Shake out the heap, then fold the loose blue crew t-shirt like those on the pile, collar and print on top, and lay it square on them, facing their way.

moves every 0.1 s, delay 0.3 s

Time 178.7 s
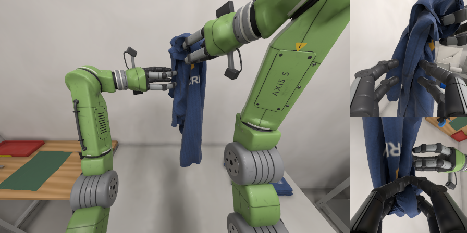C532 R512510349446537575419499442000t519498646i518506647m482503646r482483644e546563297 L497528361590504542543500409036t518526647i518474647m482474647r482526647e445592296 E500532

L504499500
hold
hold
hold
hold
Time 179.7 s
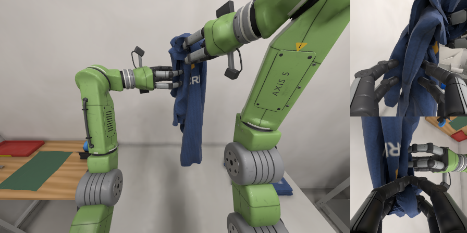C532 R512510349445537575419499442000t519498646i518506647m482503646r482483644e546562297 L501528363590504543543500410036t518526647i518474647m482474647r482526647e448592297 E500532

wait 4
L500499498t500499500i500501500m500501500r500499500
L499499498t500495500i500505500m500505500r500495500
hold
L499499498t500495500i500505500m500505500r500495500
L499499498t500495500i500505500m500505500r500495500
L499499498t500495500i500505500m500505500r500495500
Lt500495500i500505500m500505500r500495500
Lt500495500i500505500m500505500r500495500
Lt500495500i500505500m500505500r500495500
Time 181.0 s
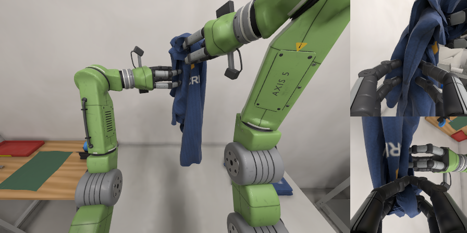C532 R512510349445537575419499442000t519498646i518506647m482503646r482483644e546562297 L501528363590504543543500410022t518519647i518481647m482481647r482519647e447592297 E500532

Lt500495500i500505500m500505500r500495500
Lt500495500i500505500m500505500r500495500
Lt500495500i500505500m500505500r500495500
Lt500495500i500505500m500505500r500495500
Lt500495500i500505500m500505500r500495500
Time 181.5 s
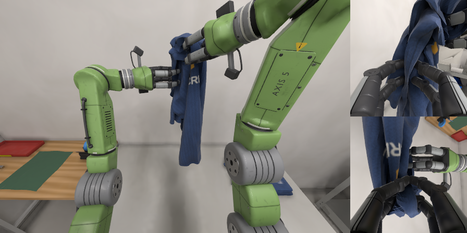C532 R512510349445537575419499442000t519498646i518506647m482503646r482483644e546562297 L501528363590504543543500410008t518512647i518487647m482487647r482513647e447592297 E500532

Lt500494500i500506500m500506500r500494500
Lt500493499i500508499m500507499r500493499
Lt500497498i500504498m500509498r500492498
Lt500484492i500522489m500521489r500479489
Lt500472483i500538476m500537476r500464476
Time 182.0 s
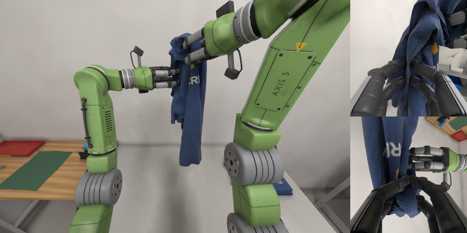C532 R512510349445537575419499442000t519498646i518506647m482503646r482483644e546562297 L501528363590504543543500410001t518507649i518490649m482491648r482508648e447592297 E500532

Lt500464475i500548463m500547462r500453462
hold
Lr500454463
hold
hold
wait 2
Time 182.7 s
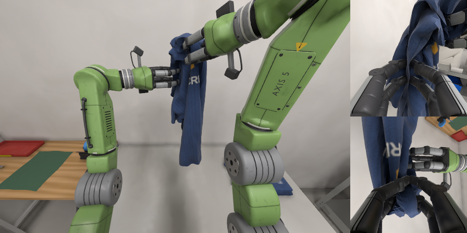C532 R512510349445537575419499442000t519498646i518506647m482503646r482483644e546562297 L501528363590504543543500410000t519506648i518491648m482492648r482508648e447592297 E500532

hold
R500500498500500499500 L494495496500500501500
R501501498499500498500 L487490494499500502500
R500502497498500498500 L480483493499499504500
R500501496497500497500 L477479492498499505500
R500501497496500497500 L479476492497500506500
R501500498496500497500 L484474493497500506500
R501499499497500497500 L491473494497500507500
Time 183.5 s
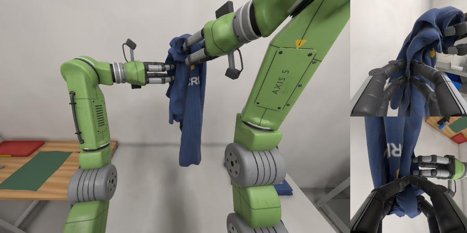C532 R512511348447541574419500442000t519498646i518506647m482503646r482483644e546561295 L493522361590509543543501410000t519506648i518491648m482492648r482508648e443584297 E500532

R502498498497500496500 L497472495497499507500
R502496498497500497500 L501470496497499507500
R502495498496500497500 L502469495496500508500
R501493498496500497500 L502467495496500509500
R501492498497500497500 L503467496497499508500
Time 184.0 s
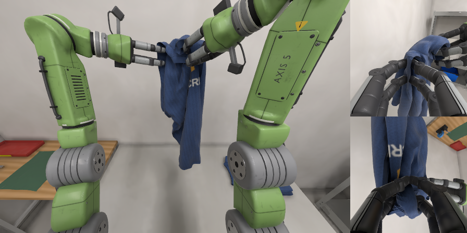C532 R512511348449549571419500442000t519498646i518506647m482503646r482483644e545555291 L489509359588523542543500410000t519506648i518491648m482492648r482508648e440563299 E500532

R501492498498500498500 L504472496498499506500
R501494498498500499500 L503480497498499505500
R501496498 L502489498
hold
hold
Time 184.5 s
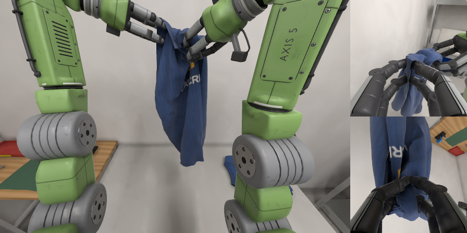C532 R513507348452555568419500442000t519498646i518506647m482503646r482483644e545547288 L490495358584537540543500410000t519506648i518491648m482492648r482508648e443540298 E500532

L500499498
hold
hold
hold
hold
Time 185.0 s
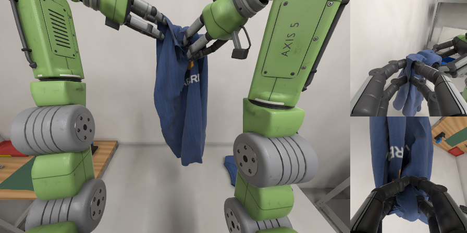C532 R513507348452556568419500442000t519498646i518506647m482503646r482483644e545547288 L490494358583537541544500410000t519506648i518491648m482492648r482508648e443539297 E500532

hold
hold
hold
hold
hold
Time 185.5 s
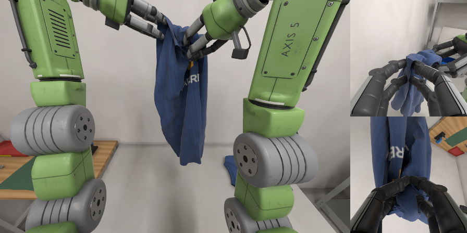C532 R513507348452556568419500442000t519498646i518506647m482503646r482483644e545547288 L490494358583537541544500410000t519506648i518491648m482492648r482508648e443539297 E500532

hold
hold
hold
hold
hold
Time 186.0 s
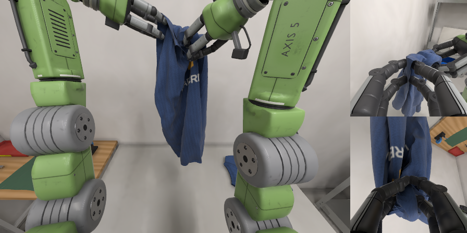C532 R513507348452556568419500442000t519498646i518506647m482503646r482483644e545547288 L490494358583537541544500410000t519506648i518491648m482492648r482508648e443539297 E500532

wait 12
R501500498t499526482i500460470m500465472r500534482
Rt500502495i500485490m500490491r500513495
Rt500475501i500524500m500527501r500483503
Rt500462501i500540500m500543500r500470502
Rt500465502i500541502m500545500r500466502
R500499498t500477500m500527499r500472499
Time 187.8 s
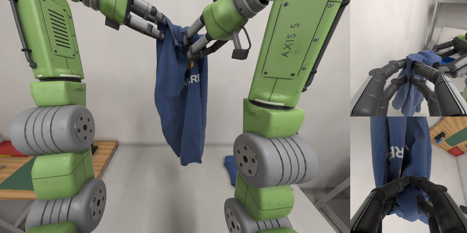C532 R513507348452556568419500442000t519494646i518505646m482506646r482483644e545547288 L490494358583537541544500410000t519506648i518491648m482492648r482508648e443539297 E500532

Rt500490499m500509499r500482498
Rm500499500
Rr500496499
Rr500506501
Rr500510501
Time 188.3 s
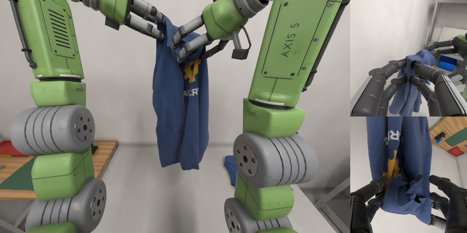C532 R513507348452556568419500442077t519453647i518546647m482550646r482443646e545547288 L490494358583537541544500410000t519506648i518491648m482492648r482508648e443539297 E500532

Rr500510501
hold
hold
hold
hold
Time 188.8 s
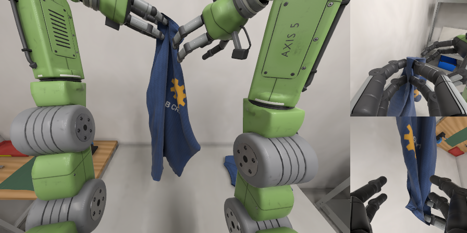C532 R513507348452556568419500442078t519452647i518547647m482548647r482451646e545547288 L490494358583537541544500410000t519506648i518491648m482492648r482508648e443539297 E500532

hold
hold
hold
R506500494503501501500
R511500489506503503500
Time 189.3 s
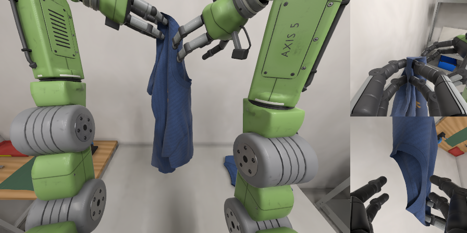C532 R513507348452556568419500442078t519452647i518547647m482548647r482452646e545547288 L490494358583537541544500410000t519506648i518491648m482492648r482508648e443539297 E500532

R518500485508505505500
R522500483511506507500
R524501484512506508500
R523503488511506507500
R522506493508506505500
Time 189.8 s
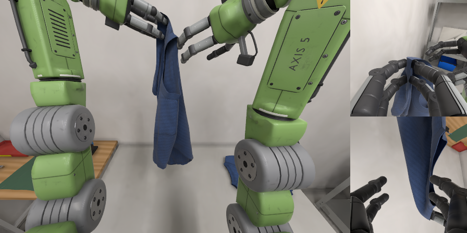C532 R518507344453546575416501446078t519452647i518547647m482548647r482452646e549556289 L490494358583537541544500410000t519506648i518491648m482492648r482508648e443539297 E500532

R521511497506505503500
R521519500504505502500
R521527502503505501500
R520532503503505501500
R517535504503505501500
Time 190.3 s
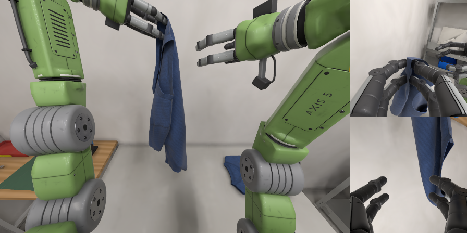C532 R530510341457528586410500456078t519452647i518547647m482548647r482452646e559571295 L490494358583537541544500410000t519506648i518491648m482492648r482508648e443539297 E500532

R513535503502505501500
R508533501501505501500e497539487
R505532499500504500500
R503531498499503499500
R503531498498502499500
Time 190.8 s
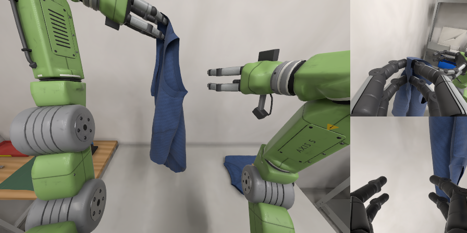C532 R539528343465522591407500464078t519452647i518547647m482548647r482452646e562592294 L490494358583538541544500410000t519506648i518491648m482492648r482508648e443539297 E500532

R503532499497502499500
R503533500497503499500
R502534499
R501534499498502500500
R501533499498503499500
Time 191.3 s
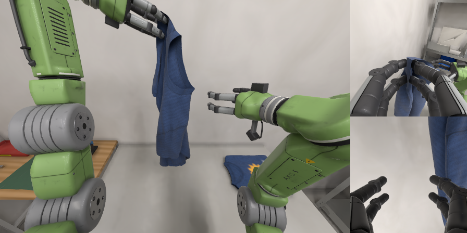C532 R541543343469523592405500468078t519452647i518547647m482548647r482452646e561604289 L490493358583537541544500410000t519506648i518491648m482492648r482508648e443538297 E500532

R501528498498502499500
R500520498498501500500
R500510499
hold
hold
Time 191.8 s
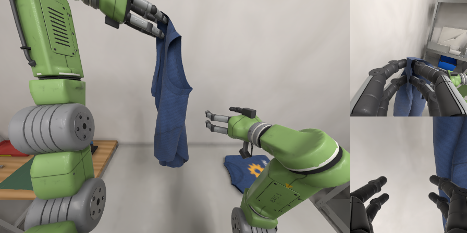C532 R542561343474527593404500473078t519452647i518547647m482548647r482452646e557621280 L490493358583537541544500410000t519506648i518491648m482492648r482508648e443538297 E500532

hold
R500500498
hold
hold
hold
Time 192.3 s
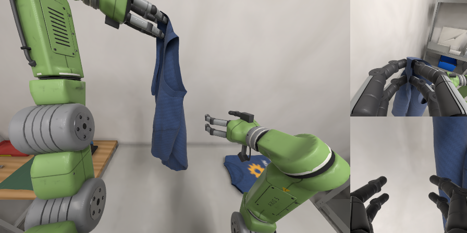C532 R542563344474528593404500473078t519452647i518547647m482548647r482452646e557622280 L490493358583537541544500410000t519506648i518491648m482492648r482508648e443538297 E500532

hold
hold
hold
hold
hold
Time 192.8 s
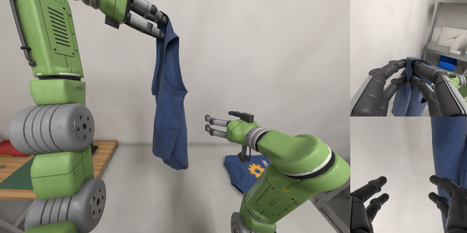C532 R542563344474528593404500473078t519452647i518547647m482548647r482452646e557622280 L490493358583537541544500410000t519506648i518491648m482492648r482508648e443538297 E500532

hold
hold
hold
hold
hold
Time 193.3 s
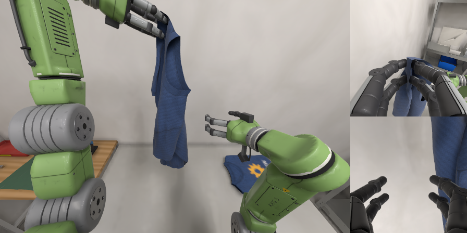C532 R542563344474528593404500473078t519452647i518547647m482548647r482452646e557622280 L490493358583537541544500410000t519506648i518491648m482492648r482508648e443538297 E500532

hold
hold
hold
hold
hold
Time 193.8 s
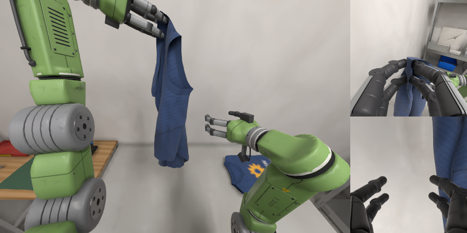C532 R542563344474528593404500473078t519452647i518547647m482548647r482452646e557622280 L490493358583537541544500410000t519506648i518491648m482492648r482508648e443538297 E500532

hold
hold
hold
hold
hold
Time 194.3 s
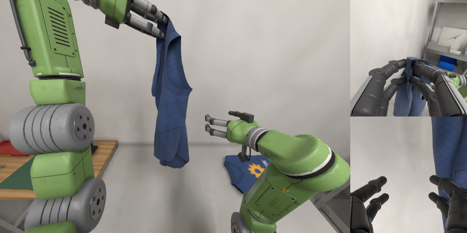C532 R542563344474528593404500473078t519452647i518547647m482548647r482452646e557622280 L490493358583537541544500410000t519506648i518491648m482492648r482508648e443538297 E500532

hold
hold
hold
hold
hold
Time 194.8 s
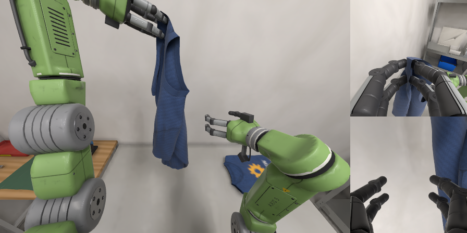C532 R542563344474528593404500473078t519452647i518547647m482548647r482452646e557622280 L490493358583537541544500410000t519506648i518491648m482492648r482508648e443538297 E500532

hold
hold
hold
hold
hold
hold
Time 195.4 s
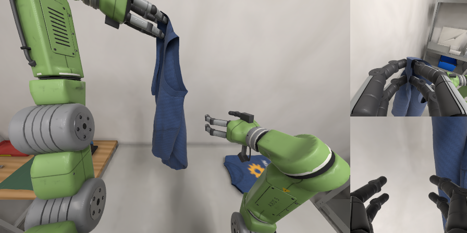C532 R542563344474528593404500473078t519452647i518547647m482548647r482452646e557622280 L490493358583537541544500410000t519506648i518491648m482492648r482508648e443538297 E500532

hold
hold
hold
hold
hold
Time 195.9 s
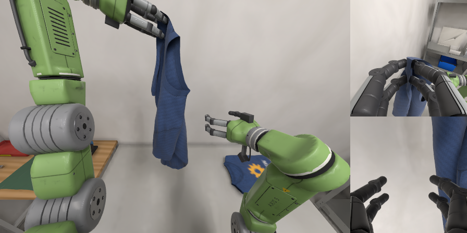C532 R542563344474528593404500473078t519452647i518547647m482548647r482452646e557622280 L490493358583537541544500410000t519506648i518491648m482492648r482508648e443538297 E500532

hold
hold
hold
hold
Rt500498500r500501500 L499499498
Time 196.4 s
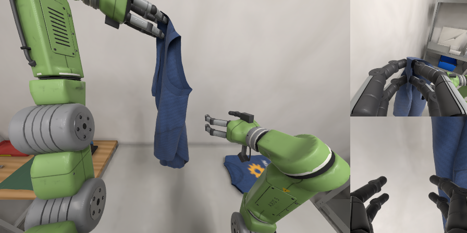C532 R542563344474528593404500473078t519452647i518547647m482548647r482452646e557622280 L490493358583537541544500410000t519506648i518491648m482492648r482508648e443538297 E500532

R496499496500499499500t500503500i500496500m500495500r500505500 L494499498
R491499494500497499500 L489500498500501499500
R485499492499494500500t500504500i500496500m500495500r500506500 L482500497
R481499490498493500500t500504500i500497500m500497500 L477500496500502499500
R480499489498492499500t500504500 L475500496501502499500
R479500489499492499500t500507499i500489498m500489499r500511499 L475500497501502499500
R480500490499492499500t500501500i500499500m500499500r500501500 L476500497
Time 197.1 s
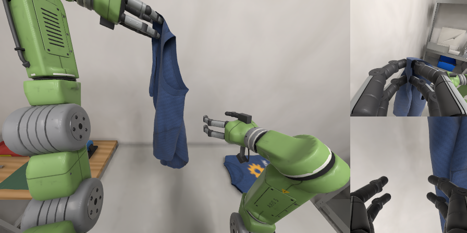C532 R538563342470528591405500469072t519455647i518544647m482543646r482457646e556622279 L486493358584537540543500410000t519506648i518491648m482492648r482508648e440538297 E500532

R480500490499491499500r500498500 L478500496500502500500
R480499491498491499500 L479501497500502499500e486500504
R480499492498492500500 L480501497500502499500e485503507
R480499493499492500500 L481500497500502499500
R480500493499492499500 L482500497
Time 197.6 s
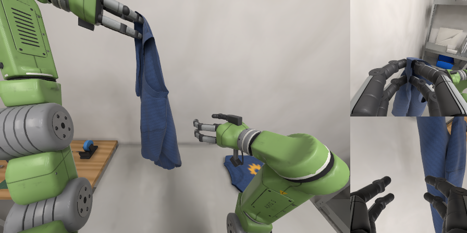C532 R527563337458531585410501455063t519460646i518539647m482539646r482462646e554620279 L473493356586536538540500408000t519506648i518491648m482492648r482508648e432537295 E500532

R480500494499492499500 L483500497501502499500
R480499494499493500500 L484500496
R480499494499494500500 L485500496500502500500
R480499494499494500500 L485500497
R479499494500494500500 L485500497500501499500e490500501
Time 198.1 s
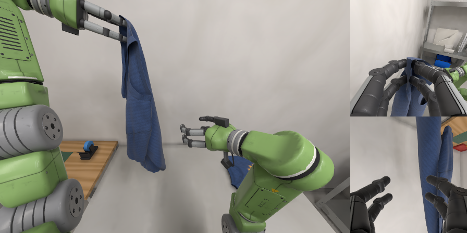C532 R515565333446534577419501442066t519459647i518541647m482541646r482459646e549620280 L462496356588534535537500407000t519506648i518491648m482492648r482508648e425539295 E500532

R479499495500495500500 L486500497e489503503
R479499496500495500500 L486500497e490502503
R479499496500494499500 L486500496500501500500
R479499496500494499500 L487500496
R479499496499495500500 L489500497501502499500
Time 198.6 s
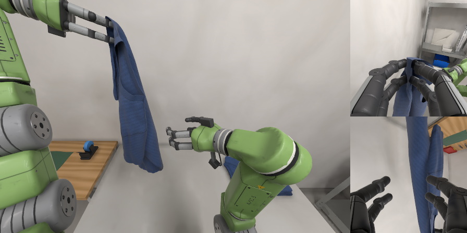C532 R504565331439535571424500435066t519459647i518541647m482541646r482459646e544619279 L454496355588533533535500406000t519507648i518491648m482492648r482508648e420538295 E500532

R479499496499495500500 L490500497m500546463
R479499497500494500500 L489500497
R479498498500494500500 L490499497
R480498498500495500500 L491500497500501499500
R479498498500495500500 L492499496
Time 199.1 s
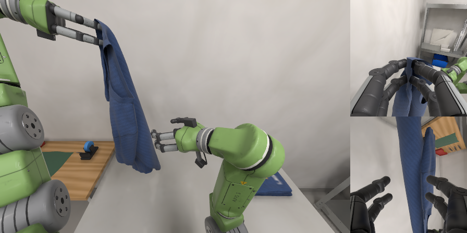C532 R492566330433537565431501428066t519459647i518541647m482541646r482459646e538618280 L447498354589532532533500406000t519507648i518491648m482492648r482508648e416538294 E500532

R480499499500495500500 L492500497500501500500
R483499499500495500500 L494499497
R489499499 L497499497
R495498498500498501500 L500499498
R500499498
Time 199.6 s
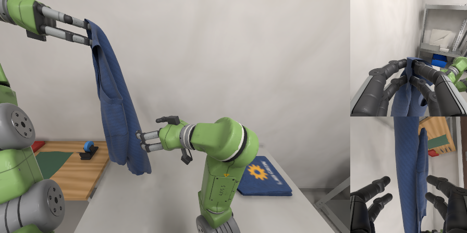C532 R480565330428538558438501422066t519459647i518541647m482541646r482459646e532617281 L441498353590531531532500405000t519507648i518491648m482492648r482508648e414537292 E500532

R502499498500500500500 L502499498
hold
hold
R501500499
hold
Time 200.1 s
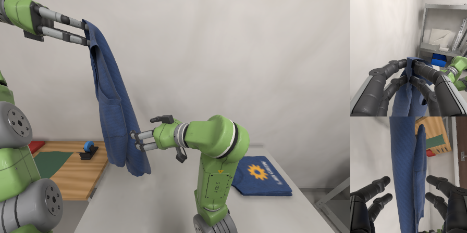C532 R477565329426538555441500420066t519459647i518541647m482541646r482459646e530617282 L440498353590531530532500405000t519507648i518491648m482492648r482508648e413536292 E500532

L502499498
L503499498
hold
hold
hold
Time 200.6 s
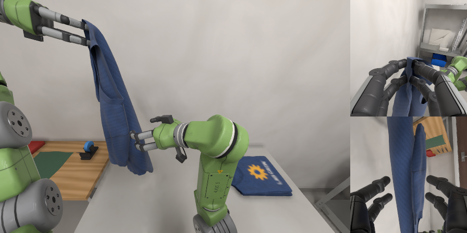C532 R477565330426538555440500420066t519459647i518541647m482541646r482459646e530617282 L440498353590531530532500405000t519507648i518491648m482492648r482508648e414536292 E500532

hold
hold
hold
hold
hold
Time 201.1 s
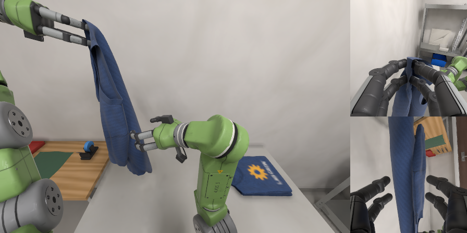C532 R477565330426538555440500420066t519459647i518541647m482541646r482459646e530617282 L440498353590531530532500405000t519507648i518491648m482492648r482508648e413536292 E500532

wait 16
R498500499t500504500i500496499m500496500r500504500
R494501501500499500500t500505500i500495499m500495500r500505500
R490503502t500505500i500495500m500495500r500505500 Le496506505
R487503503500498501500t500505500i500495500m500495500r500505500
R486504504i500495500m500495500r500505500
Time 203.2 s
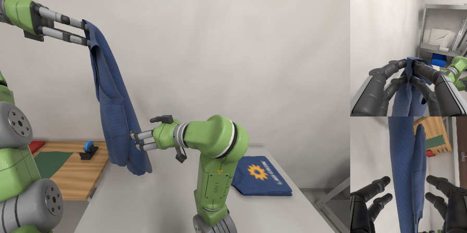C532 R476565330426538555441500420062t519461647i518539646m482539647r482461646e529617282 L440498353590531530532500405000t519507648i518491648m482492648r482508648e413536292 E500532

R486504505500498500500t500514497i500480496m500479496r500520496
R486504504t500504500i500495500m500495500r500505500 L502499498501501499500
R487503504501499501500t500498501i500504501m500504501r500496501
R487504504501498501500 L502499498500500500500
R487504505
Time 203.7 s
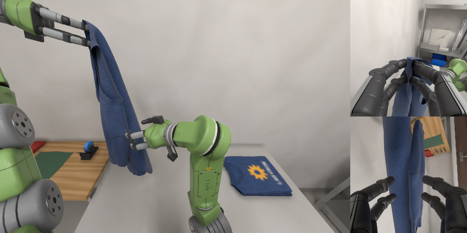C532 R468568332424538552443500418036t519473645i518525645m482524645r482475645e526618282 L440498353590531530532500405000t519507648i518492648m482492648r482508648e413538293 E500532

R487504505i500502500
R486505505500499500500t500499500
R486504505
R487504506
R487504506500499501500
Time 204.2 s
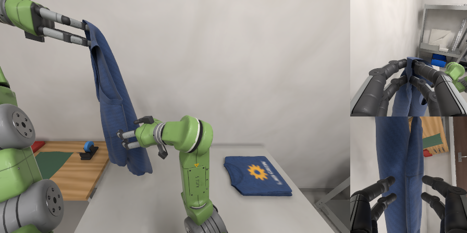C532 R460570336423538551445500417049t519468647i518533647m482532647r482467647e522619282 L440498353590531530532500405000t519507648i518492648m482492648r482508648e413538294 E500532

R488504505
R491504504
R494503503
R497501501
hold
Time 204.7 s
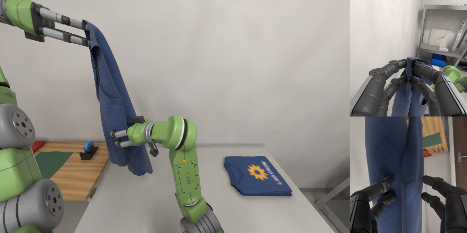C532 R453573339422538550446500416049t519467647i518533647m482532647r482467647e520620282 L440498353590531530532500405000t519507648i518492648m482492648r482508648e413538293 E500532

hold
hold
hold
hold
R502498499
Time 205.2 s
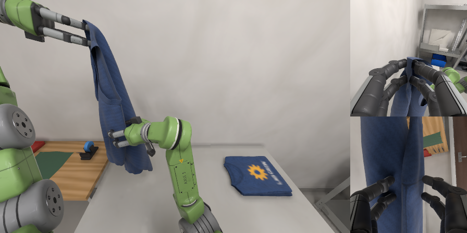C532 R451574340422537550446500416049t519467647i518533647m482532647r482467647e519620282 L440498353590531530532500405000t519507648i518492648m482492648r482508648e413538294 E500532

hold
hold
R502499498
hold
hold
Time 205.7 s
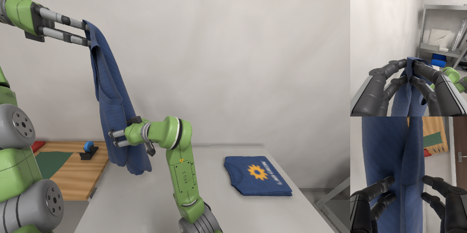C532 R451574340422537550446500416049t519467647i518533647m482532647r482467647e520620283 L440498353590531530532500405000t519507648i518492648m482492648r482508648e413538293 E500532

hold
hold
hold
hold
hold
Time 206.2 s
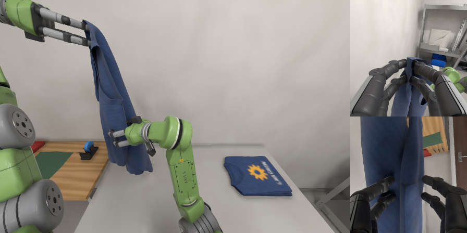C532 R451574340422537550446500416049t519467647i518533647m482532647r482467647e520620283 L440498353590531530532500405000t519507648i518492648m482492648r482508648e413538294 E500532

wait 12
Rt500505500i500496500m500495500r500504500
R501499498t500506500i500495500r500505500
R501499497t500506500i500495500m500494500r500505500
Rt500506500i500495500m500494500r500505500
R502499497t500506500i500495500m500494500r500505500
R501499497t500506500i500495500m500494500r500505500
